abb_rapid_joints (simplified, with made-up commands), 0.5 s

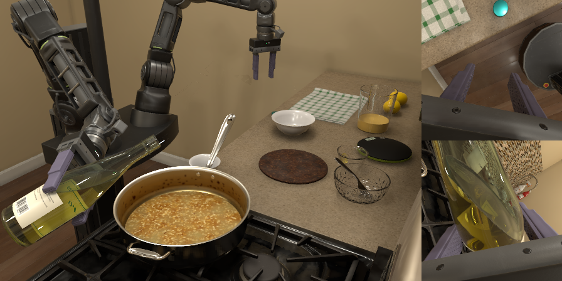R joints -14 4 -38 125 -135 55 69, 505 -586 1092, 51 -84 -18, -22 -32 92, 77. L joints -35 0 -54 95 -19 79 125, 413 420 1055, 0 0 -100, -62 -78 0, 55. Torso joints 518. Camera 1029 -922 1483, -49 76 -44, 84 54 -2
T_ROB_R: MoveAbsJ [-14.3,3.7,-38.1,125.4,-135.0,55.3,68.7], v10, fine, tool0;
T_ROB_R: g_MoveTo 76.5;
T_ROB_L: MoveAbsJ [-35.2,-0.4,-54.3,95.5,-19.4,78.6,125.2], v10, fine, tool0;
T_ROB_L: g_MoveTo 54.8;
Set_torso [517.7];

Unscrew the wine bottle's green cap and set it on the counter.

T_ROB_R: MoveAbsJ [-14.1,5.4,-38.6,126.1,-138.1,60.2,62.6], v30, fine, tool0;
T_ROB_R: g_MoveTo 66.4;
T_ROB_L: MoveAbsJ [-35.2,-0.4,-54.3,95.5,-19.4,78.5,125.1], v10, fine, tool0;
